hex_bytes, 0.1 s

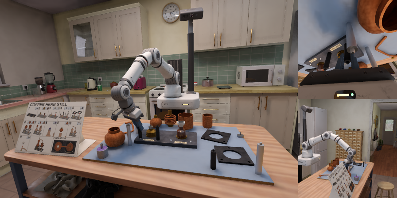R -70 307 756, 31 90 30, -69 0 72, 18. Base. Camera 402, -1 20 98, 100 7 0

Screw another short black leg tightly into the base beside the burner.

800800800800800800E7A800800800
